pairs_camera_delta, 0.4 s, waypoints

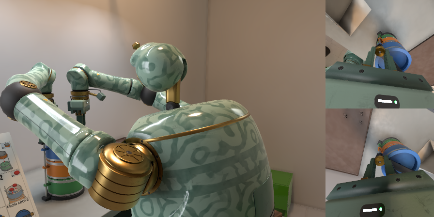R -312 84 1067, -1 99 14, 5 14 -99, 24. L -404 100 949, -1 99 14, -3 -14 99, 25. Base. Camera 462, 1 -99 -14

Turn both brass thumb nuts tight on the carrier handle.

R: position x=-2 y=+0 z=+1 rotation rx=+0.6 ry=-8.7 rz=-1.0 grip=+15 | L: position x=+0 y=+1 z=+1 rotation rx=+0.0 ry=-8.6 rz=-1.3 grip=+15 | base forward=+0 left=+0 turn_left=+0.0
